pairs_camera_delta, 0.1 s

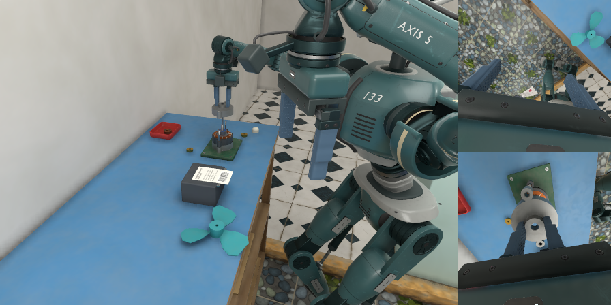R -24 -187 1215, -1 87 49, 97 14 -22, 32. L 101 -7 460, -2 87 49, -19 -49 85, 110. Base. Camera 635, 1 -87 -49

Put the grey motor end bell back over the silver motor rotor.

R: position x=+0 y=+3 z=+2 grip=-4 | L: position x=+0 y=+0 z=+0 | base forward=+0 left=+0 turn_left=+0.0
